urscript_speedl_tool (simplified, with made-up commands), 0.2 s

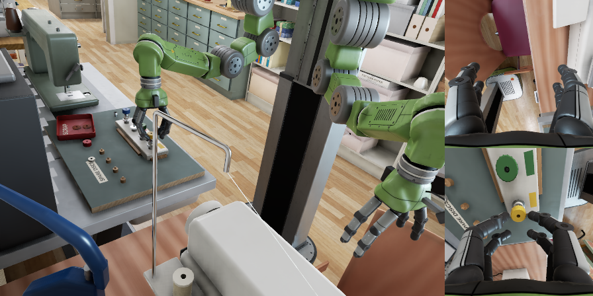R -159 520 898, 6 99 -13, 89 0 45, 30, tips 18 -22 147, 18 23 147, -18 23 146, -18 -23 146. L 366 444 458, 0 100 0, -93 0 -38, 126, tips 18 74 147, 18 -74 147, -18 -74 147, -18 74 147. Base. Camera 625, 6 52 85, 99 -12 0

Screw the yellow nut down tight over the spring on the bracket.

right: speedl(in_tool([0.009, 0.034, 0.001, -0.25, 0.01, -2.03]), a=5)
right: rq_move(194)
right: set_thumb([0.000, 0.000, 0.000])
right: set_index([0.000, 0.000, 0.000])
right: set_middle([0.000, 0.000, 0.000])
right: set_ring([0.000, 0.000, 0.000])
left: speedl(in_tool([0.000, 0.000, 0.000, 0.00, 0.00, 0.00]), a=5)
left: rq_move(0)
left: set_thumb([0.000, 0.000, 0.000])
left: set_index([0.000, 0.000, 0.000])
left: set_middle([0.000, 0.000, 0.000])
left: set_ring([0.000, 0.000, 0.000])
set_base([0.000, 0.000, 0.00])
